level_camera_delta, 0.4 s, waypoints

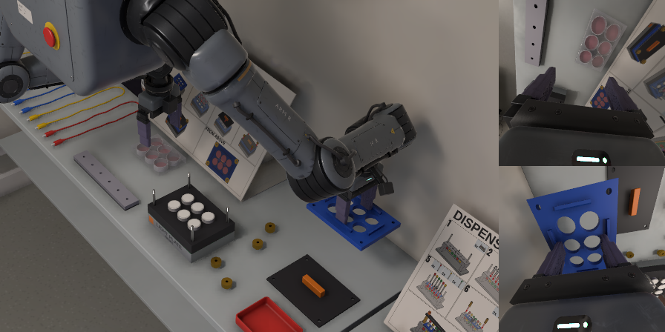R 285 1244 1342, 1 100 0, -77 1 -64, 67. L -164 1249 1610, 0 100 0, 63 0 77, 94. Base. Camera 1381, 3 64 77, 100 -4 0

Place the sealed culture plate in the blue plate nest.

R417500524500500500505 L488548556500522500500 B500500500
